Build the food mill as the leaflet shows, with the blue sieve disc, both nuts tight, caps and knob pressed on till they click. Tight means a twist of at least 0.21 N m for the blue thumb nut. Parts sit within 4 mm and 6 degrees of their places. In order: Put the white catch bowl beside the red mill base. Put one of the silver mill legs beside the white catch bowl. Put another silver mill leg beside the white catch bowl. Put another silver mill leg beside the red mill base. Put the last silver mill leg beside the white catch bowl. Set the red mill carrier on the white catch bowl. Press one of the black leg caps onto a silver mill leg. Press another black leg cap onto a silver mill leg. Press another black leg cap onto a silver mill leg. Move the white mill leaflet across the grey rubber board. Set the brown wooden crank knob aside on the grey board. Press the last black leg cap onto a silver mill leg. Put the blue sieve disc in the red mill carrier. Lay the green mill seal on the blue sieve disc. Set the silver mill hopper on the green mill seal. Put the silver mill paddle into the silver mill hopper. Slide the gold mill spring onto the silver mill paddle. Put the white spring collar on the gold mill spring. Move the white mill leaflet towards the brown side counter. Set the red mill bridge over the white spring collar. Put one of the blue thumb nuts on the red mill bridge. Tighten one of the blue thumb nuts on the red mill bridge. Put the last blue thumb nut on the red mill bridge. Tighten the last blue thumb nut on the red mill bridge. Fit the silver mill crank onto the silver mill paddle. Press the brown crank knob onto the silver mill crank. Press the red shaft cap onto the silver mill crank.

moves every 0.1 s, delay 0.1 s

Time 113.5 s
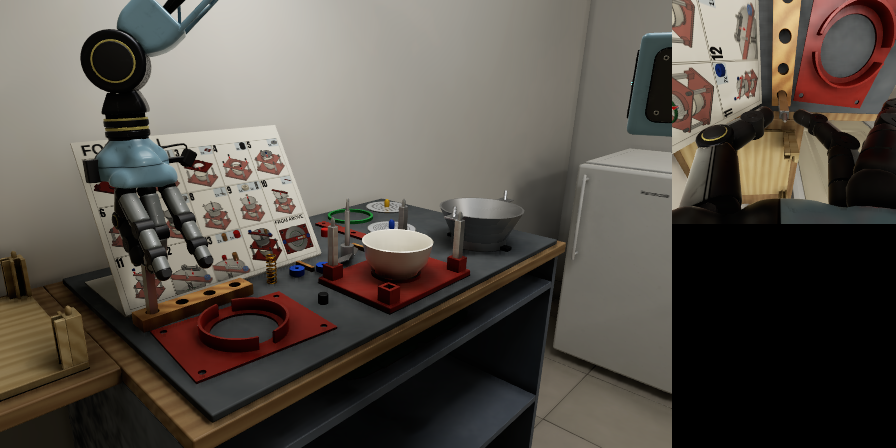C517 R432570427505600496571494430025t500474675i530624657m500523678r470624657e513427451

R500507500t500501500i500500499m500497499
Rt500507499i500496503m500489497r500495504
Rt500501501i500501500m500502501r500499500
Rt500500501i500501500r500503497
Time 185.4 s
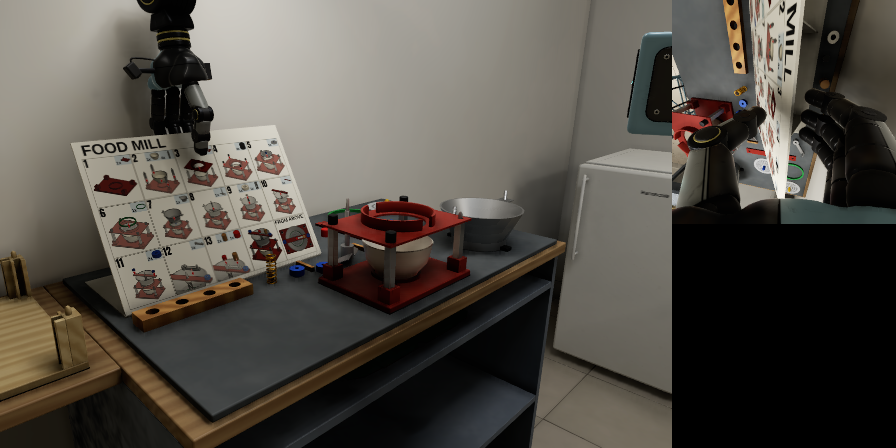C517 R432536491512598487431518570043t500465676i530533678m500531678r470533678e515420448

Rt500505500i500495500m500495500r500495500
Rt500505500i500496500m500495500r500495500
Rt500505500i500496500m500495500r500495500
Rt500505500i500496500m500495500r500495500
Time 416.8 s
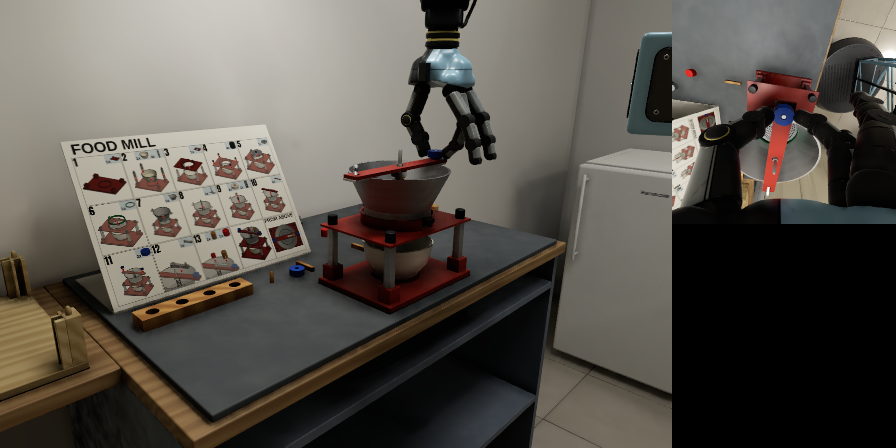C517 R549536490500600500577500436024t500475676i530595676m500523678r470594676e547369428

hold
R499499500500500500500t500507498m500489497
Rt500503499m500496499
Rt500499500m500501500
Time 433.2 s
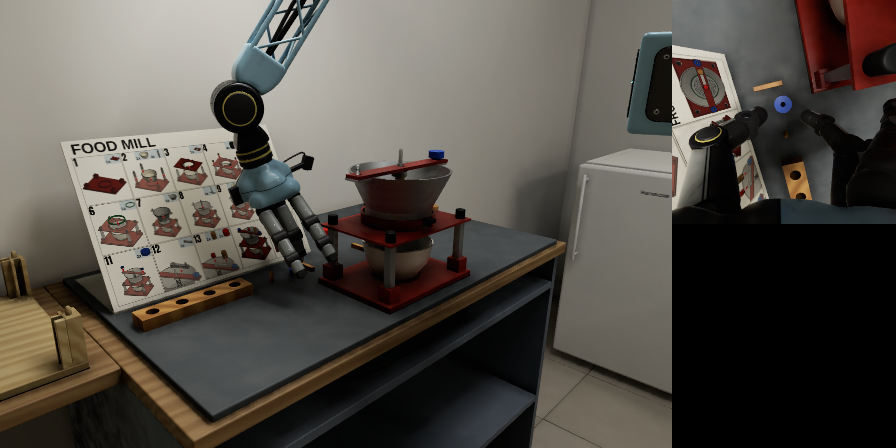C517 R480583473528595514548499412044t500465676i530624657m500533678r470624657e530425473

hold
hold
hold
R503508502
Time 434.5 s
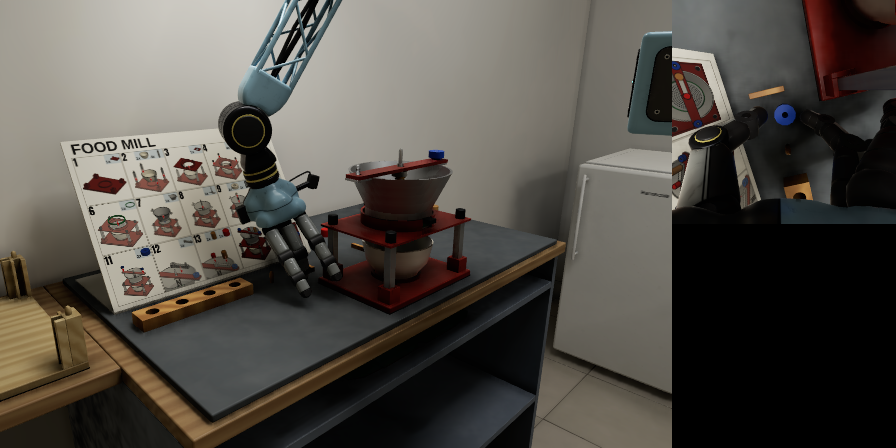C517 R482590475527595515548500412044t500465675i530624657m500533678r470624657e528429474

R500499500t500504500m500496500
Rt500504500m500496500
Rt500504500m500496500
Rt500504500m500496500
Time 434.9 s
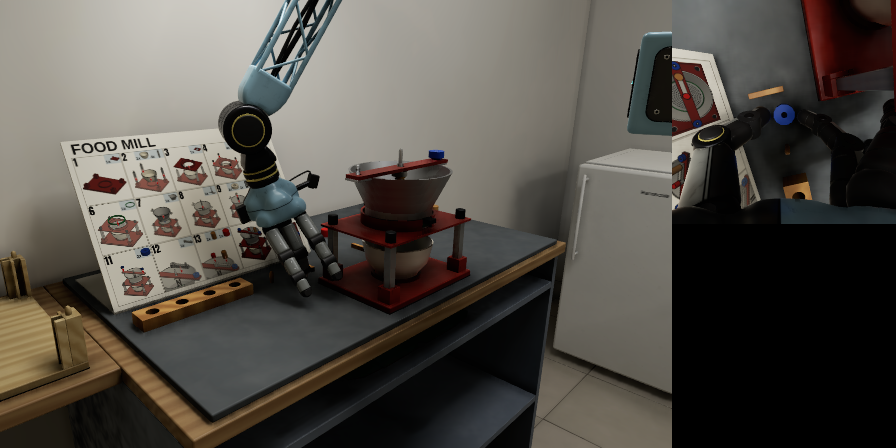C517 R482590475527595514548499412034t500470675i530624657m500527678r470624657e528429474

Rt500504500m500496500
Rt500504500m500496500
Rt500504500m500496500
Rt500501500m500497499
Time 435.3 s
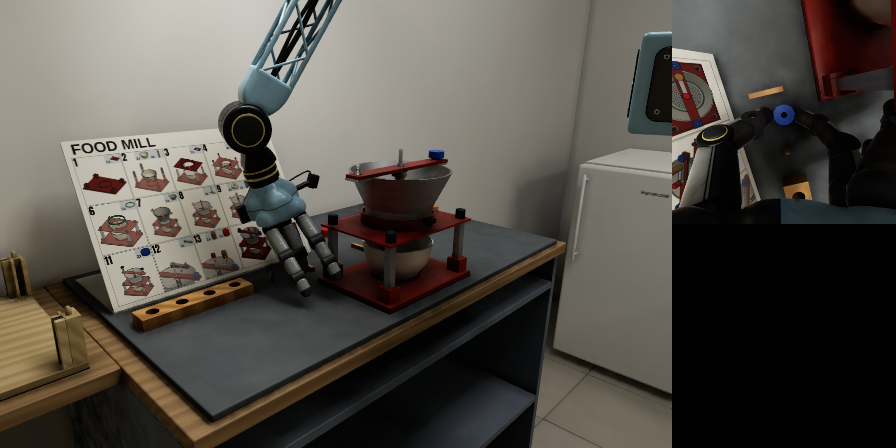C517 R482590475527595514548499412026t500474676i530624657m500524678r470624657e528429474

Rt500506498i500497503m500490496r500495504
Rt500510496i500494505m500482493r500493506
Rt500512496i500493506m500481493r500492506
Rt500513496i500492506r500492506
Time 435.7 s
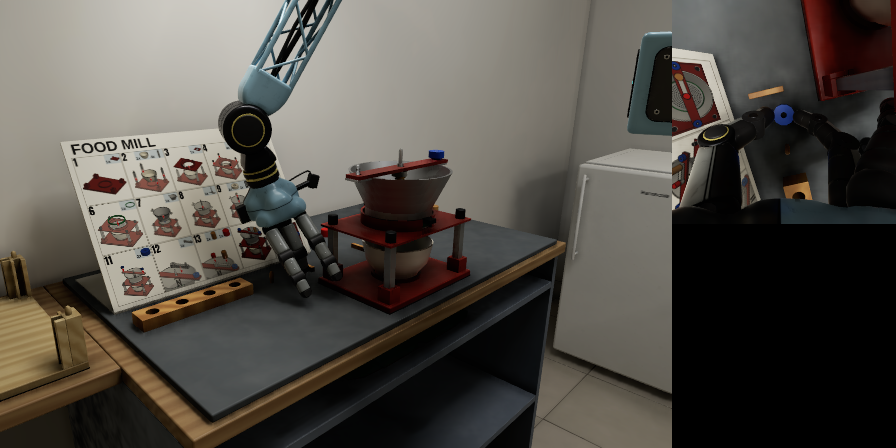C517 R482590475527595514548499412023t500475675i530620661m500522677r470618662e528429474

Ri500492506r500492506
Ri500492506r500492505
Ri500492505m500481494r500492505
Ri500492505r500492505
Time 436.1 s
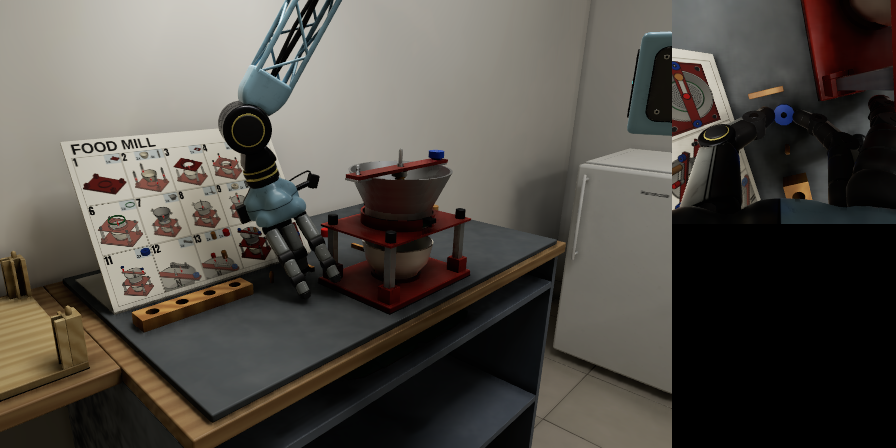C517 R482590475527595514548499412023t500475675i530612667m500522677r470610668e528429474

R500499500t500512496i500492505m500481493r500492505
R500496500i500492505r500492504
R499491499i500492504r500491504
R496484498i500493504r500493503e504491500
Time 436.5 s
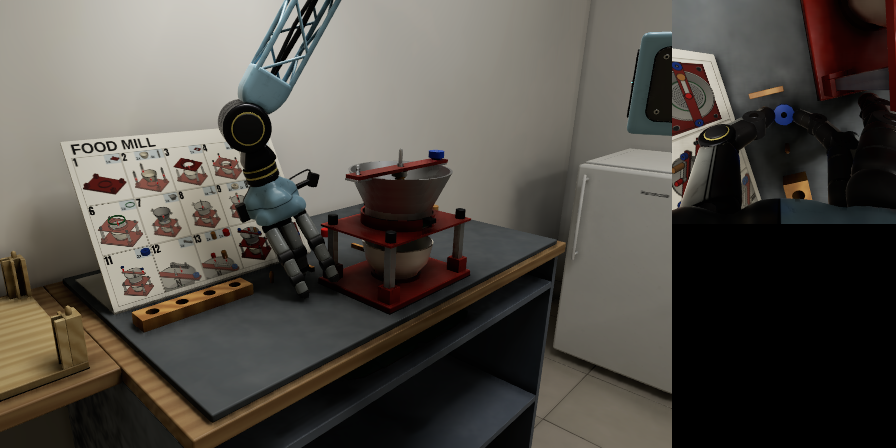C517 R482589475527595514548499412023t500476675i530602673m500522678r470600673e529429474

R493476495e505487498
R494467489500497500500i500496502e506477493
R497461480500494500500e506469488
R499459473500492500500e506466485
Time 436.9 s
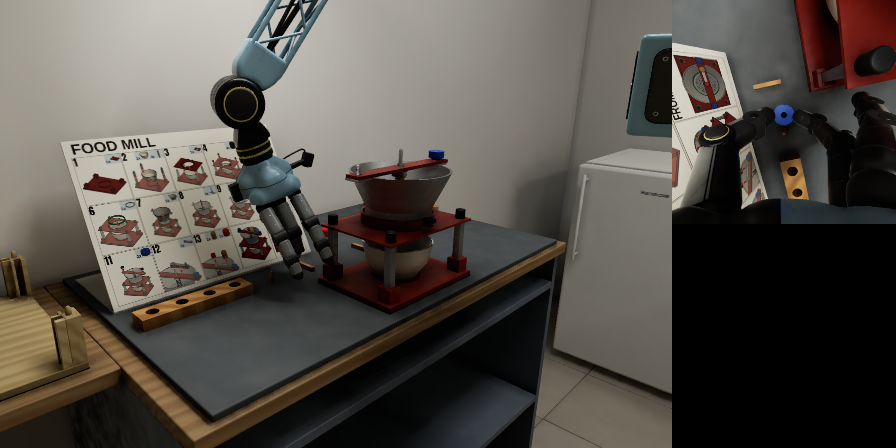C517 R480575470526595516552500415023t500476675i530595676m500522678r470595676e532418471

R500461468500491499500e505467482
R502462466500490499500e506468481
R505462466500488499500
R511461469500487499500
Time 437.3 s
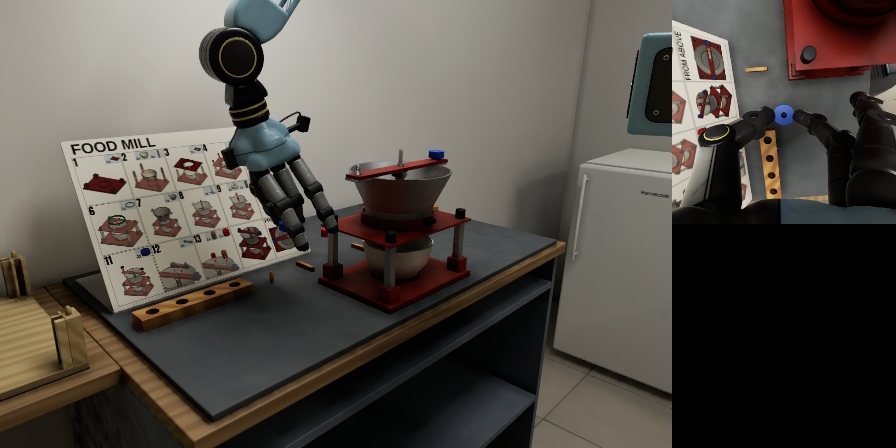C517 R481558456523595520565500424023t500476675i530594677m500522678r470595676e535403463

R516461473499487500500
R522461480499487500500
R528461486500487499500
R533462492500488499500
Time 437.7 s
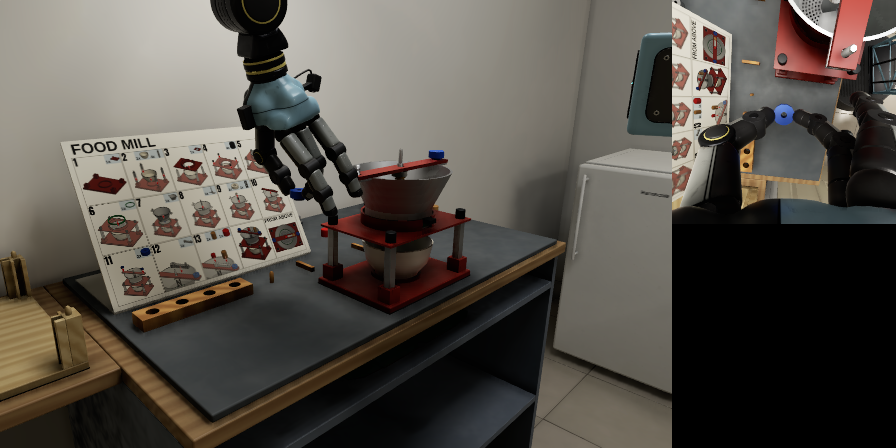C517 R490541447518595525579501439023t500476675i530594677m500522678r470595676e546385456

R536465497499488499500e540464492
R535471501499489499500e539469494
R532478503500491499500e534475493
R523490502500494499500e521485495
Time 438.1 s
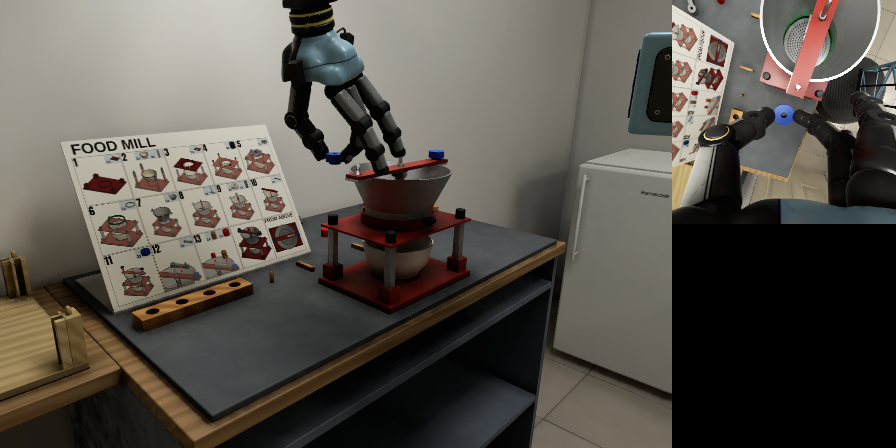C517 R505528447514595528588501453023t500476675i530594677m500522678r470595676e562371452

R514500501500496499500
R507503502
hold
hold
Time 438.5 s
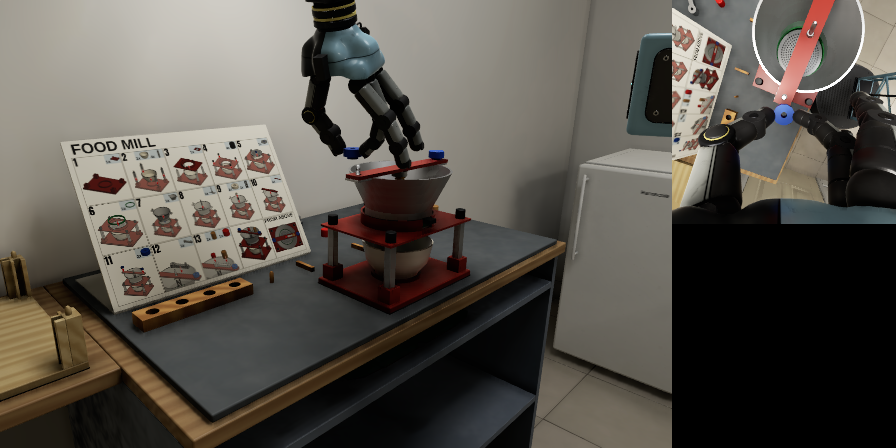C517 R509528447514595528590500456023t500476675i530594677m500522678r470595676e564370451

R500500500
hold
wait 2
R501500501
R502501504
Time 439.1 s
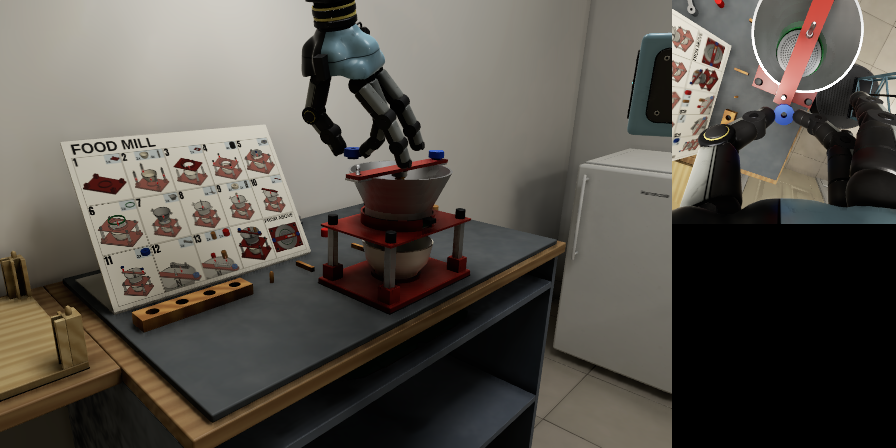C517 R509528447514595528590500456023t500476675i530594677m500522678r470595676e564370451

R503501505
R503501505
R502501505
R502501505
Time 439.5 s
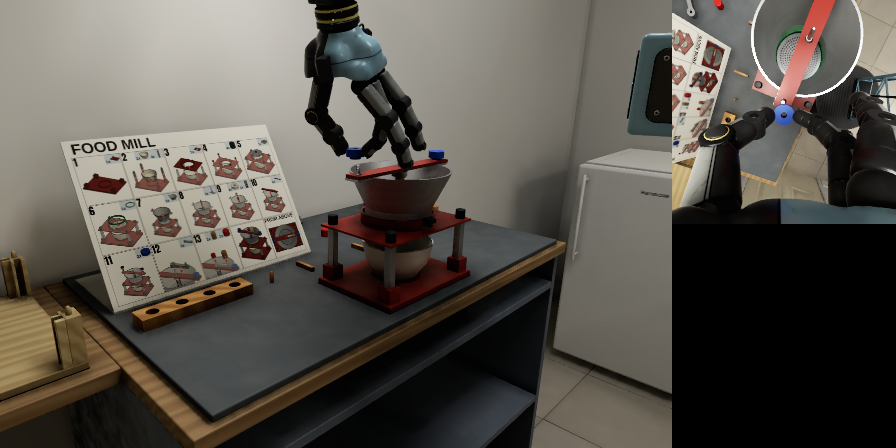C517 R510529449514595528590500456023t500476675i530594677m500522678r470595676e565370452

R502502505
R503502504
R503501504
R503501505
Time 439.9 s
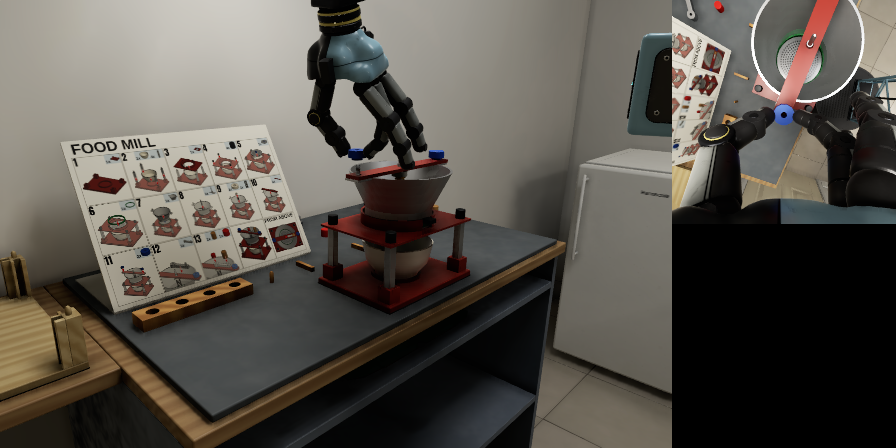C517 R511530451514595528590500456023t500476675i530594677m500522678r470595676e565370453

R502502504
R501503502
R501503501
R501504500
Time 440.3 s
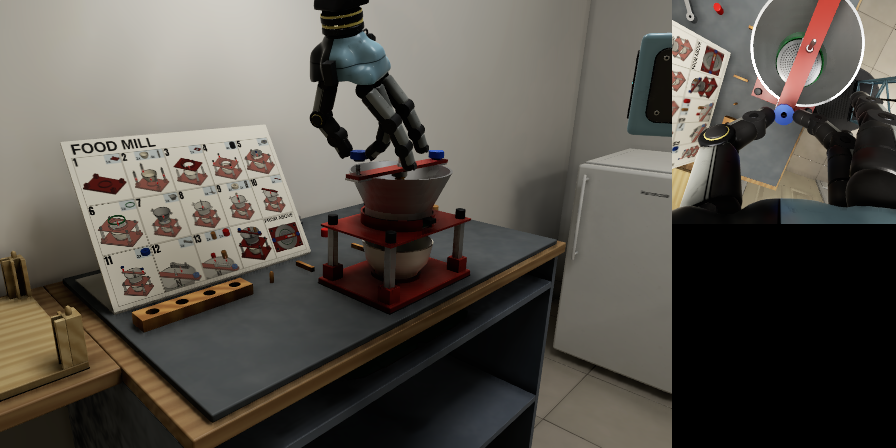C517 R512531453514595528590500456023t500476675i530594677m500522678r470595676e565370454

R500505500
R500505500
R500500500
hold
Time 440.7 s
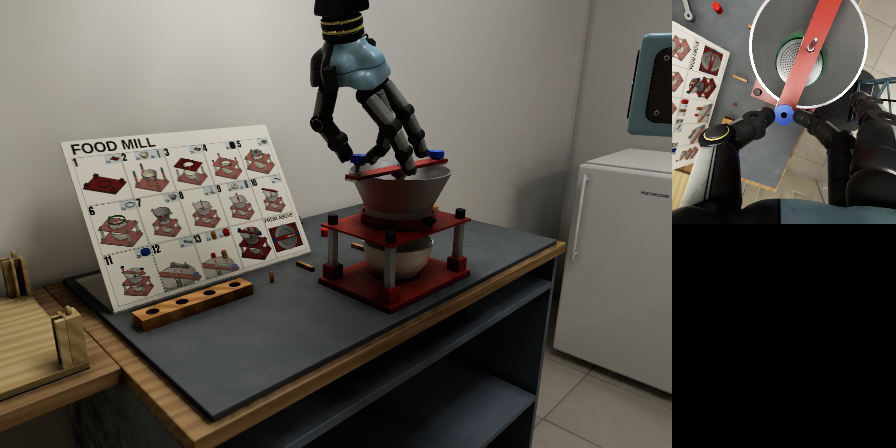C517 R512532453514595528590500456023t500476675i530594677m500522677r470595676e564371454

hold
hold
hold
hold
